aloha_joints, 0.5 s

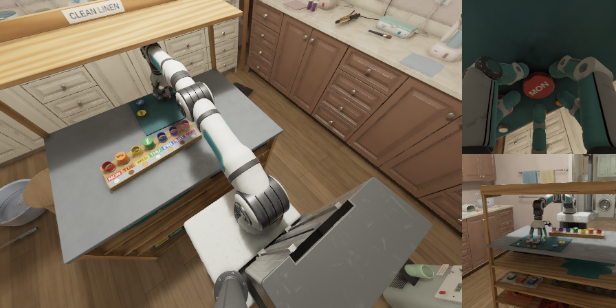R joints 1 69 29 0 71 0, 856 -14 33, 18 0 -98, 98 -2 18, 51, tips 0 -34 147, 33 -11 147, 19 27 146, -19 28 147, -32 -10 146. Torso joints 585. Base. Camera 0 147 676, 43 -30 -85, -58 -82 0
[0.019, 1.203, 0.513, 0.001, 1.245, 0.003, 0.32, 0.000, -0.034, 0.147, 0.033, -0.011, 0.147, 0.019, 0.027, 0.146, -0.019, 0.028, 0.147, -0.032, -0.010, 0.146, 0.585, 0.000, 0.000, 0.000]

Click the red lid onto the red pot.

[0.017, 1.218, 0.497, -0.006, 1.364, 0.006, 0.33, 0.000, -0.034, 0.147, 0.033, -0.011, 0.147, 0.020, 0.027, 0.146, -0.020, 0.028, 0.147, -0.032, -0.010, 0.146, 0.585, 0.000, 0.000, 0.000]
